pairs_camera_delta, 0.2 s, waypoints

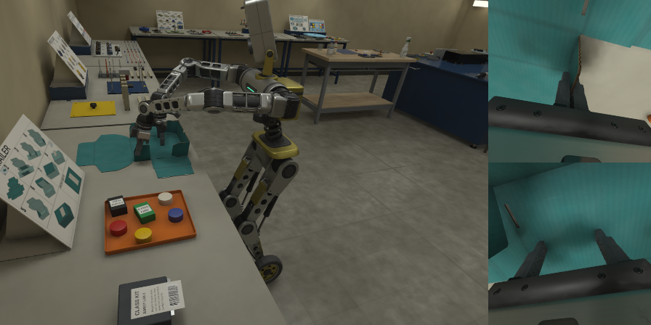R -417 -117 1514, -10 86 50, 38 49 -78, 80. L -464 -45 1316, -35 86 38, 38 50 -78, 2. Base. Camera 708, 9 -86 -50

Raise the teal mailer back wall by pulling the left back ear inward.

R: position x=+1 y=+9 z=+9 rotation rx=+0.4 ry=+0.2 rz=-0.4 grip=+1 | L: position x=+21 y=-16 z=+2 rotation rx=+0.3 ry=+0.2 rz=-0.3 grip=+1 | base forward=+0 left=+0 turn_left=+0.0
